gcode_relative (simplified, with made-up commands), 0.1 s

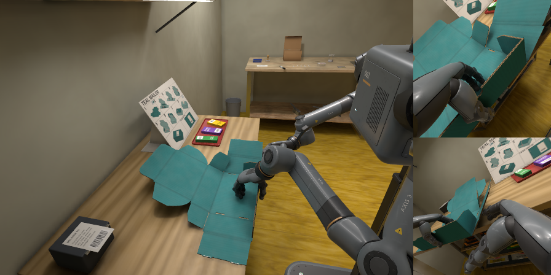R 352 -169 919, 22 92 -33, 97 -23 0, 96, tips 17 -14 121, 29 107 123, 6 107 124, -18 107 120. L 425 22 901, -11 -2 -99, -93 37 9, 55, tips 17 -12 123, 27 -87 124, 6 -78 124, -15 -76 121. Base. Camera 417 685 1506, 22 -85 -49, -97 -22 -4

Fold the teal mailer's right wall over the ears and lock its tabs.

T1 G91 G1 X7.6 Y-3.2 Z4.2 A1.4 B-0.5 C3.5 S96.0
T1 M100 (index) 0.1 2.2 -1.8
T1 M100 (middle) 0.0 1.5 -1.2
T1 M100 (ring) -0.5 1.5 -0.8
T2 G91 G1 X0.0 Y0.0 Z0.0 A0.0 B0.0 C0.0 S52.5
